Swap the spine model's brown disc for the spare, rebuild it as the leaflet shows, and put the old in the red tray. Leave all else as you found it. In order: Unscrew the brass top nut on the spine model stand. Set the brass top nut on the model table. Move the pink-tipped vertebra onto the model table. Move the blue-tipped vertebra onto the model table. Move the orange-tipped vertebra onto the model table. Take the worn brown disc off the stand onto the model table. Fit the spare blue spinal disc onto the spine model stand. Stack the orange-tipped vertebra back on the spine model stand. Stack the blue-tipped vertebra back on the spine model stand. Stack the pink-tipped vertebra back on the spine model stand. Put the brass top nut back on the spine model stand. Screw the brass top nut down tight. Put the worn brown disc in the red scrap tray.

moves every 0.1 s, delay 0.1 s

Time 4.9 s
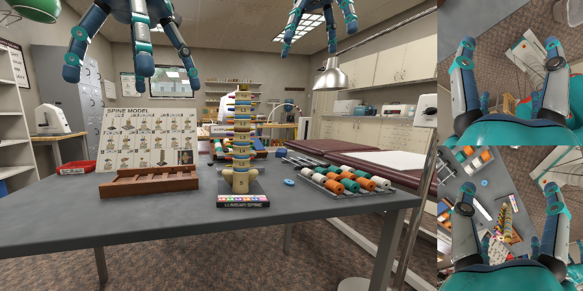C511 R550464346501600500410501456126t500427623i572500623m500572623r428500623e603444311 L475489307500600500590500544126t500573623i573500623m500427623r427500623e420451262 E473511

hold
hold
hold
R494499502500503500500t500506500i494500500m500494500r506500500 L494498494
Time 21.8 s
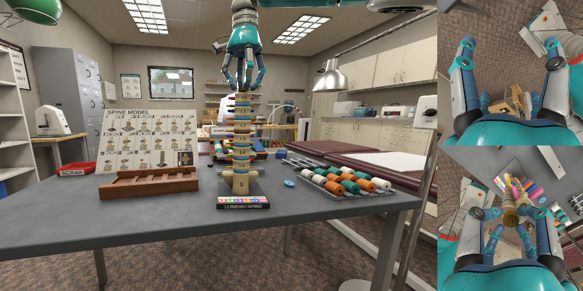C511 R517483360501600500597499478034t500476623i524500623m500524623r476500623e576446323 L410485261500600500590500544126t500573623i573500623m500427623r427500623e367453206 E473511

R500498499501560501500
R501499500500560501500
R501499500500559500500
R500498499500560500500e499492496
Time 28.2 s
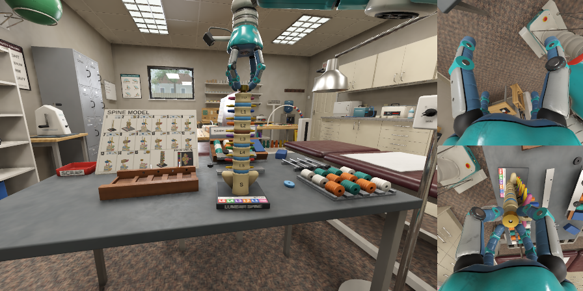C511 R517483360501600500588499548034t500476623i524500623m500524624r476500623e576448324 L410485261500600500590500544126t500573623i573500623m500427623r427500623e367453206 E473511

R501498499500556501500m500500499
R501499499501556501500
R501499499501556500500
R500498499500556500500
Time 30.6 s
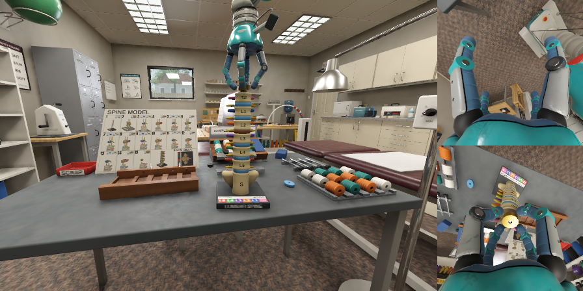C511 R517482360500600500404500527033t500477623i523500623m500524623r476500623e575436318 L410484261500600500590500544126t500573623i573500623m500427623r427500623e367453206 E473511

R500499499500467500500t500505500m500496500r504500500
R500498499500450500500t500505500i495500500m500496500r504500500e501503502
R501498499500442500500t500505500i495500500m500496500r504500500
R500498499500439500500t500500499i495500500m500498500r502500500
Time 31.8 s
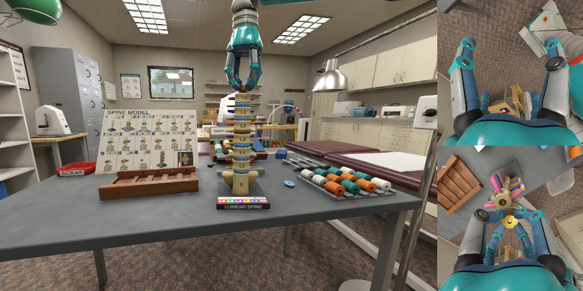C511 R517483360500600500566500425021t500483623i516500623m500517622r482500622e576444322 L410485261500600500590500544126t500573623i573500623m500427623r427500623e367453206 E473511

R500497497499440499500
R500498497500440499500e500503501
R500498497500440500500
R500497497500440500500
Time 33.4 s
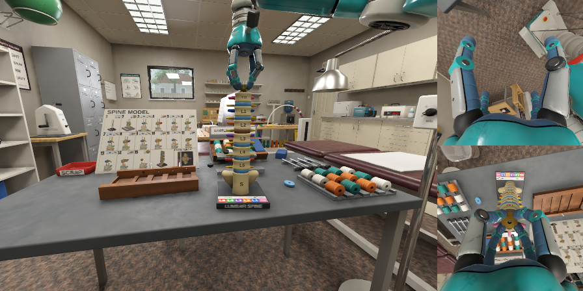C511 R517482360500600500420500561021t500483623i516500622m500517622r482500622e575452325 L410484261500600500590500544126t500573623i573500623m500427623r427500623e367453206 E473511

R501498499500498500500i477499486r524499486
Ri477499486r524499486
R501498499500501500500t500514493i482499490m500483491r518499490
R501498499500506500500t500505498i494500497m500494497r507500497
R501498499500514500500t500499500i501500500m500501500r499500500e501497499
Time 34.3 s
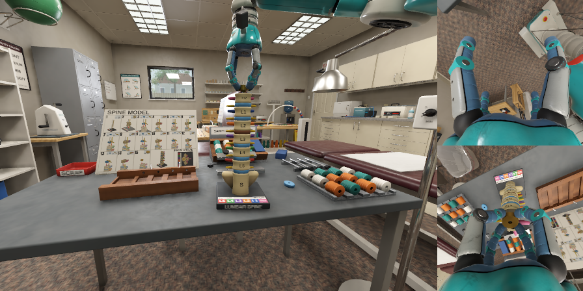C511 R517483360500600500465500594028t500480623i520500623m500521623r478500623e576451325 L410485261500600500590500544126t500573623i573500623m500427623r427500623e367453206 E473511

R501499499500561500500i503500500m500501500r499500500
R500499499500560500500t500499500
R499499499500560501500t500499500
R500498499501560501500i501500500m500501500r499500500e501493497
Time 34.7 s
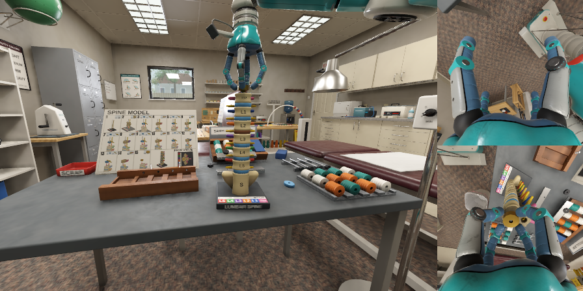C511 R517483360500600500552500586032t500477623i522500623m500523623r477500623e576449324 L410485261500600500590500544126t500573623i573500623m500427623r427500623e367453206 E473511

R501498499500560500500t500499500i501500500
R500498499500560500500i501500500
R500499499500560500500
R501499499501560500500m500501500
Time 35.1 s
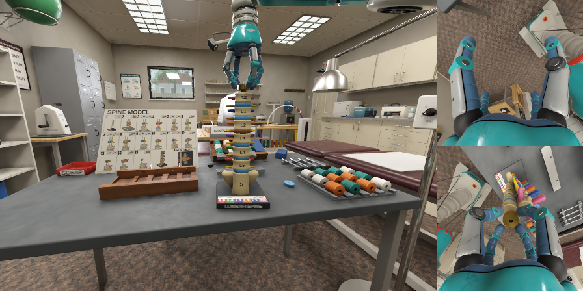C511 R517482360501600500599499513034t500476623i523500623m500523623r476500623e576446323 L410484261500600500590500544126t500573623i573500623m500427623r427500623e367453206 E473511

R501498499501560500500e500492497
R500498499501560501500
R500498500501561501500
R501499499500559500500
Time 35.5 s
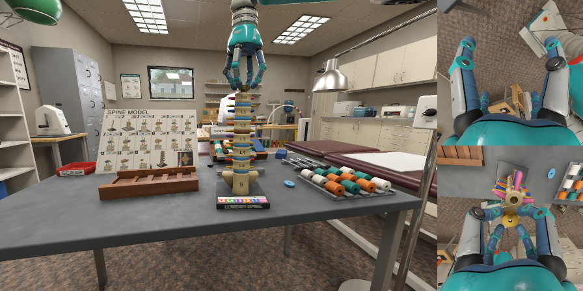C511 R517483360500600501572500431035t500476623i524500623m500524623r476500623e576444322 L410485261500600500590500544126t500573623i573500623m500427623r427500623e367453206 E473511

R501498499500560501500
R500498499500559501500
R501498499500560500500e499492496
R500499499500560500500
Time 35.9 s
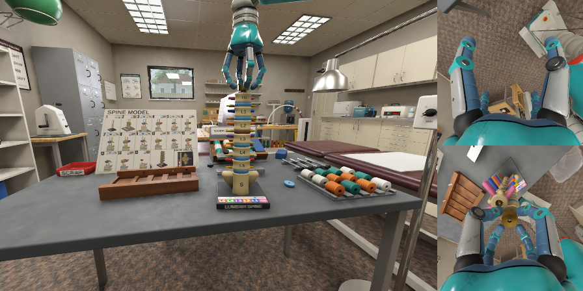C511 R517483360500600500491500400035t500476623i524500623m500524623r476500623e576441321 L410485261500600500590500544126t500573623i573500623m500427623r427500623e367453206 E473511

R500499499501560500500
R501498499501559500500
R501498500500559501500
R500498500500560501500
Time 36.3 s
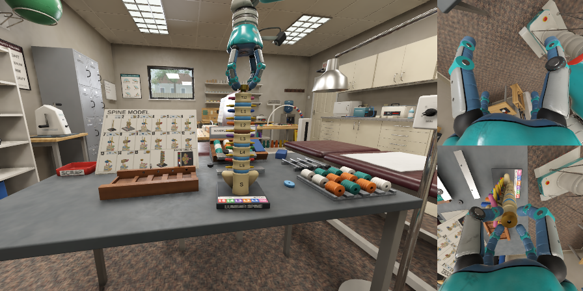C511 R517482359500600500417500445035t500476623i524500623m500524623r476500623e575439320 L410484261500600500590500544126t500573623i573500623m500427623r427500623e367453206 E473511

R501499499500560500500e498491495
R501499499501555500500
R500498499501534500500
R500498499500512500500
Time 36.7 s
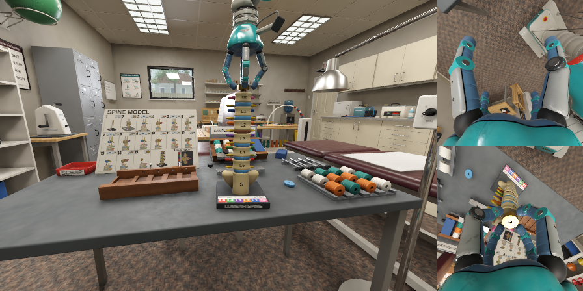C511 R517482360500600501403500525035t500476623i524500623m500524623r476500623e575436318 L410484261500600500590500544126t500573623i573500623m500427623r427500623e367453206 E473511

hold
hold
R501499499500494500500t500504500i497500500m500497500r503500500
R501499499500485500500t500505500i496500500m500496500r504500500
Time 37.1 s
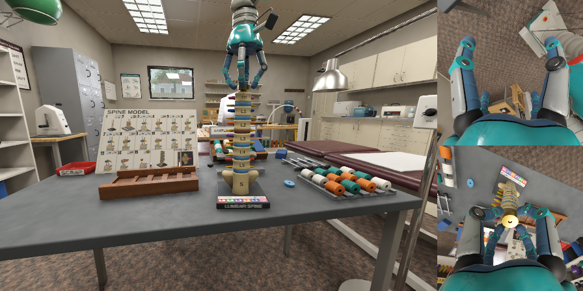C511 R517482360500600500404500528035t500476623i524500623m500524623r476500623e575436318 L410484261500600500590500544126t500573623i573500623m500427623r427500623e367453206 E473511

R500499499500467500500t500505500i496500500
R500498499500450500500t500505500i496500500m500496500r504500500
R501498499499442500500i496500500m500496500r504500500
R500498499499440499500t500500499i496500500m500496500r499500500
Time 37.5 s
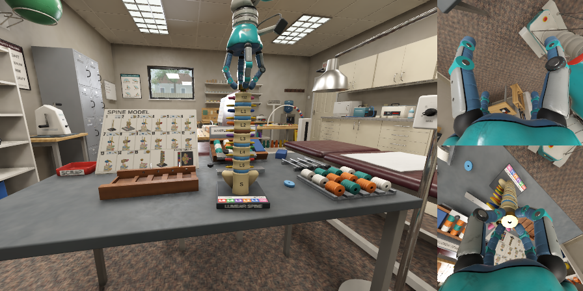C511 R517482360500600500408500462025t500481624i519500623m500520623r480500623e575438319 L410484261500600500590500544126t500573623i573500623m500427623r427500623e367453206 E473511

R500498499500440499500i495500500m500501500
R500499499500441500500t500506498i495500498m500494498r507500498e501504502
R500498500500440500500t500513495i487500494m500487494r516500494
R500498499500440500500t500517493i481500489m500480490r521500490
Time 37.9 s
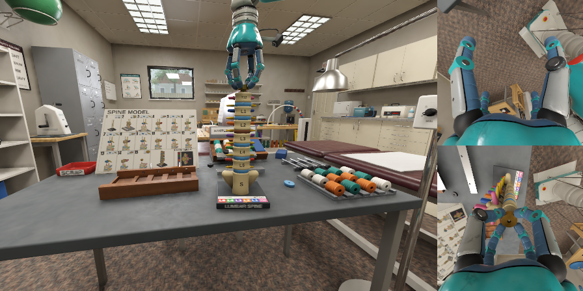C511 R517482360500600500462500408024t500481623i517500623m500518623r480500623e575441321 L410484261500600500590500544126t500573623i573500623m500427623r427500623e367453206 E473511

R500498499500441500500t500515493i483500490m500482491r518500491
R500498498500440500500t500516492i480500488m500481489r520500489
R500498498500439500500t500514493i483500491m500483491r517500491
R500498498500441499500t500515493i482500490m500482491r518500491e500504502
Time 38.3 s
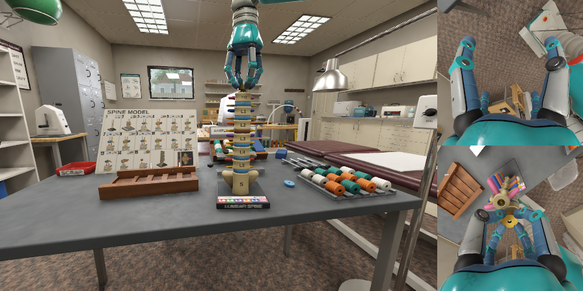C511 R517482360500600500558500419021t500482623i517500623m500517622r482500623e576444322 L410484261500600500590500544126t500573623i573500623m500427623r427500623e367453206 E473511

R500497498500441499500t500517491i480500488m500480489r521500489
R500497498499440499500t500518490i477500486m500478487r523500487
R500497498499439500500t500519489i476500485m500476486r524500486
R500497497500440500500
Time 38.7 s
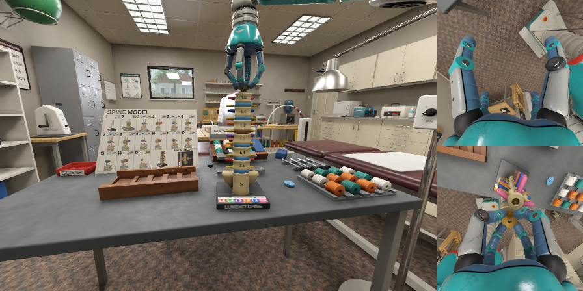C511 R517482360501600500598499482021t500483623i517500623m500517622r482500623e576446323 L410485261500600500590500544126t500573623i573500623m500427623r427500623e367453206 E473511

R500497497500440500500t500519490e500502501
R501497497500440499500
R501497497500440500500
R501497498500440500500
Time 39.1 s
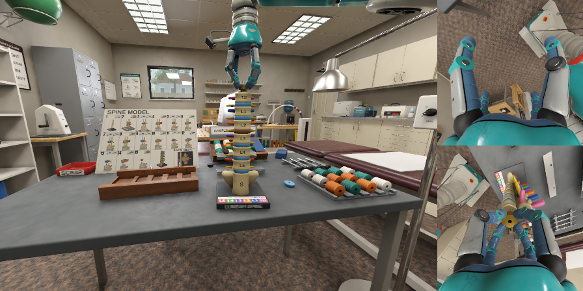C511 R517482360500600501575499566021t500483623i517500623m500517622r482500623e576448324 L410485261500600500590500544126t500573623i573500623m500427623r427500623e367453206 E473511

R501497498500440499500
R501497498500440499500
R501497498500441500500e500502501
R501497498500441500500
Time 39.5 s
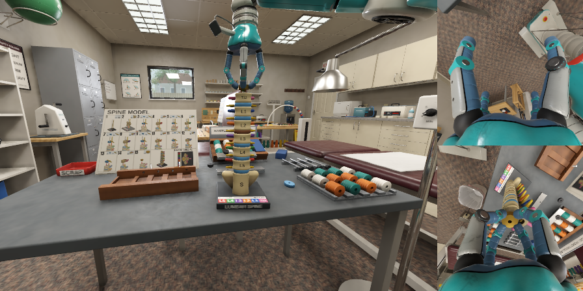C511 R517482360500600500484500599021t500483623i517500623m500517622r482500623e576450325 L410485261500600500590500544126t500573623i573500623m500427623r427500623e367453206 E473511

R501496498500440499500
R501497499500444499500
R501499499500466500500
R501499499500488500500
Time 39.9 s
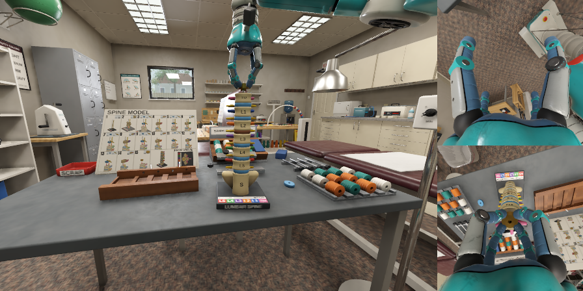C511 R517482360500600500423500564021t500483623i516500623m500517622r482500623e575452325 L410485261500600500590500544126t500573623i573500623m500427623r427500623e367453206 E473511

hold
hold
R501492499
R500486499
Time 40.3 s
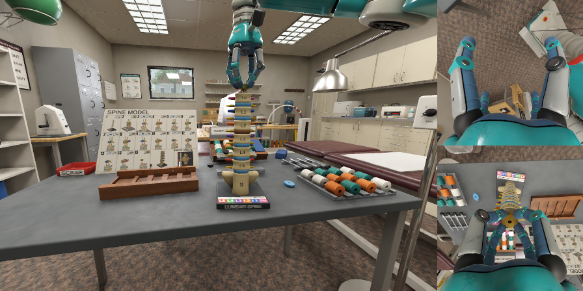C511 R517481360500600500420500561021t500483623i516500623m500517622r482500623e575452325 L410485261500600500590500544126t500573623i573500623m500427623r427500623e367453206 E473511

R498480498500502500500
R492479496500507500500e489483495
R477485491500522500500e481481494
R461493486501537500500e470485496
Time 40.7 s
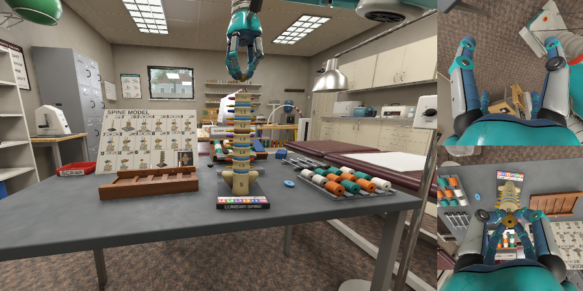C511 R512474358500600500431500572021t500483623i516500623m500517622r482500623e569445324 L410485261500600500590500544126t500573623i573500623m500427623r427500623e367453206 E473511

R452498483501544500500e464485494
R452500483500546501500e462487493
R454502483500548501500e462493493
R456507484500548501500e463498494
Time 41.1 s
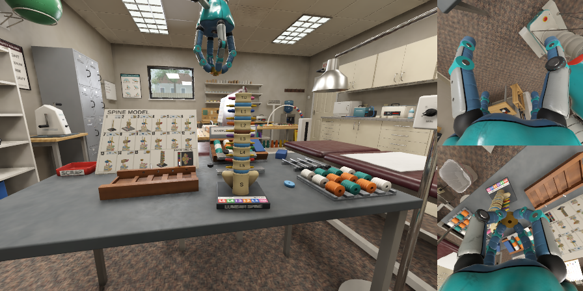C511 R494474352500600500483500599021t500483623i516500623m500517622r482500623e553441321 L410485261500600500590500544126t500573623i573500623m500427623r427500623e367453206 E473511

R462517487501548500500e472502494
R470528489501548500500
R478537492500548501500
R483544493500547501500
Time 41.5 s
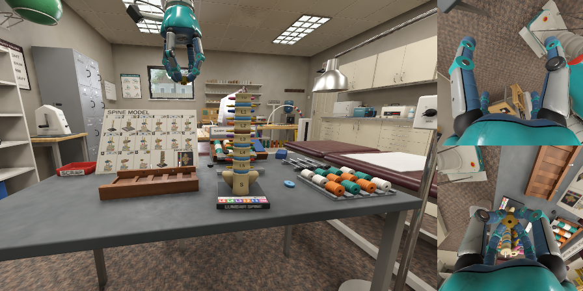C511 R478484347501600500552499585021t500483623i516500623m500517622r482500623e543443320 L410485261500600500590500544126t500573623i573500623m500427623r427500623e367453206 E473511

R485547494500547501500
R484547494500547501500
R485547494500547501500
R485547494501547500500
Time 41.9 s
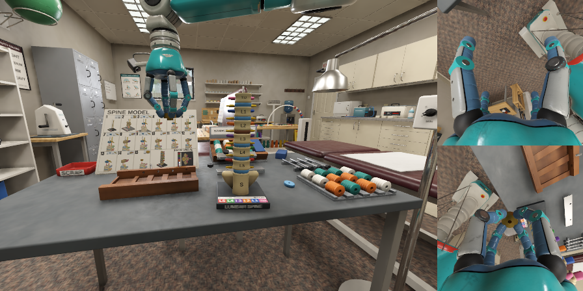C511 R471505345500600500595500531021t500483623i516500623m500517622r482500623e538451322 L410485261500600500590500544126t500573623i573500623m500427623r427500623e367453206 E473511

R485547493501547500500
R485547493500547501500t500518490m501476486
R485548494500546501500m501476486
R486546495500543501500m501476486
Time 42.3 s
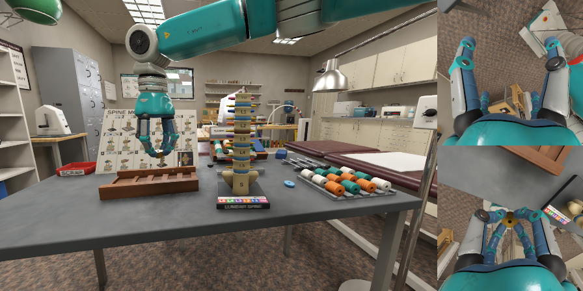C511 R463529343500600500589500454021t500483623i516500623m500517622r482500623e530461321 L410485261500600500590500544126t500573623i573500623m500427623r427500623e367453206 E473511

R489543495500534500500m501476486
R493540497500523500500m501476486
R497536498501512501500m501476486
R499532499501505501500m501476486
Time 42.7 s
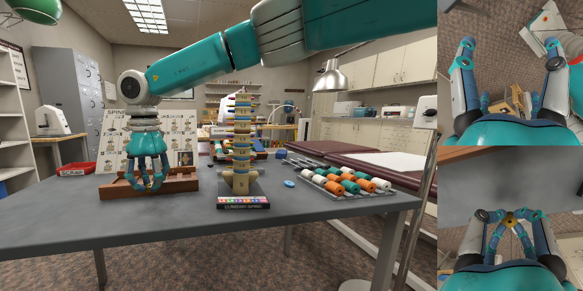C511 R460546342500600500567500426021t500483623i516500623m500517622r482500623e525471320 L410485261500600500590500544126t500573623i573500623m500427623r427500623e367453206 E473511

R500525499m501476486r524501486
R501519499m501476486r524501486
R501513499m501476486r524501486
R500508499m501476486r524501486
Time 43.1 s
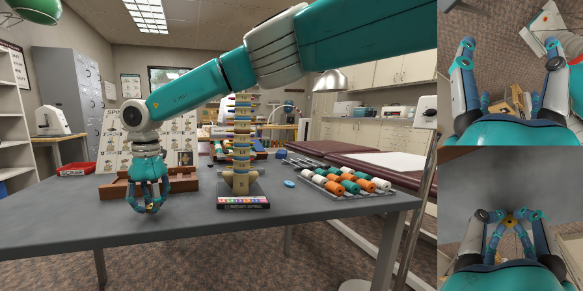C511 R460557342500600500565500424021t500483623i516500623m500517622r482500623e523477319 L410485261500600500590500544126t500573623i573500623m500427623r427500623e367453206 E473511

Rm501476486r524501486
Rm502476486r524501486
Rm502476486r524501486
Rm502476486r524501486
Rt500514493i481500489m501481490r519501490
Rt500505498i493500497m500493497r507500497
Rt500499500i501500500m500501500r499500500
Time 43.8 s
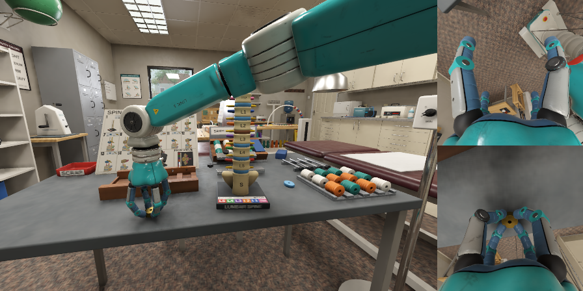C511 R460558342499600501565501424022t500482623i517500623m500518623r481500623e523478319 L410485261500600500590500544126t500573623i573500623m500427623r427500623e367453206 E473511

Rt500498500i502500500m500502500r498500500
R501502499t500497500i503500500m500503500r497500500
Rt500496500i504500500m500504500r496500500
Rt500488500i512500500m500512500r488500500
Rr490500500
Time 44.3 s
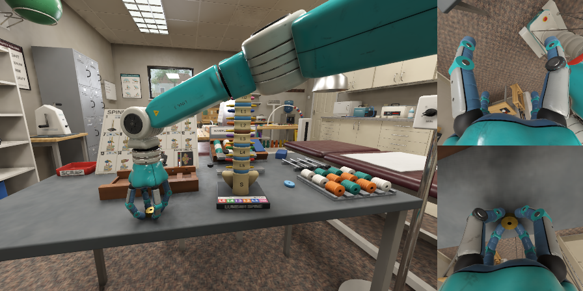C511 R460559342500600500565501424031t500478624i521500623m500522623r477500623e523478319 L410485261500600500590500544126t500573623i573500623m500427623r427500623e367453206 E473511

Ri509500500
hold
R500496500
R500489500
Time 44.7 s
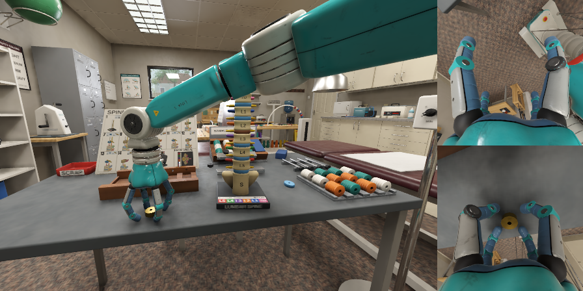C511 R460559342500600500565500424050t500468623i531500623m500532623r469500623e523478319 L410485261500600500590500544126t500573623i573500623m500427623r427500623e367453206 E473511

R500479499
R501468499
R503460499501500500500
R513455499505499499500
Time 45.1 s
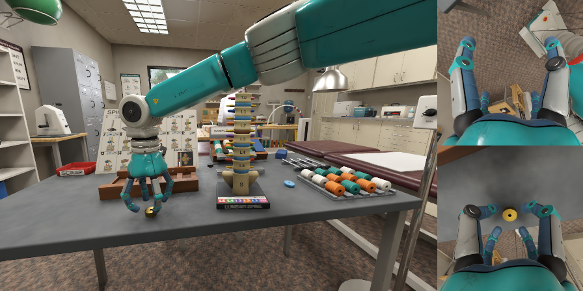C511 R460548342500600501565501424050t500468623i532500623m500532623r468500623e526470320 L410485261500600500590500544126t500573623i573500623m500427623r427500623e367453206 E473511

R524455498510499499500
R533456497513499500500
R538458496515498500500
R539461496515498499500
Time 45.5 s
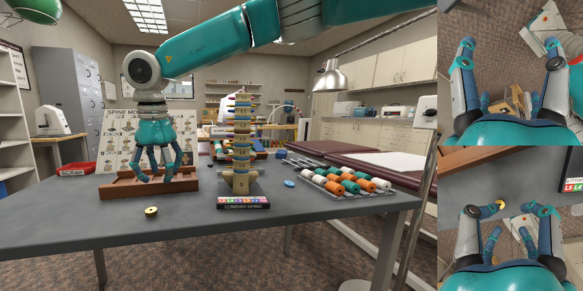C511 R471530341500599516566512426050t500468623i532500623m500532623r468500623e540450322 L410485261500600500590500544126t500573623i573500623m500427623r427500623e367453206 E473511

R539461496516499499500e534457490
R539461496516499499500
R539460496516498499500
R539461496515498499500
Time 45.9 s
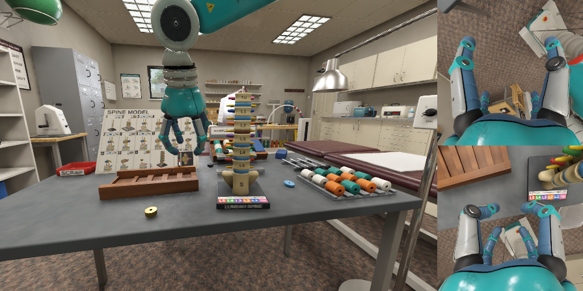C511 R488513340500592540568529433050t500468623i532500623m500532623r468500623e556433317 L410485261500600500590500544126t500573623i573500623m500427623r427500623e367453206 E473511

R539462497515499499500
R539461497516499499500
R539461497516498499500e538481481
R537463498515499499500e538485481
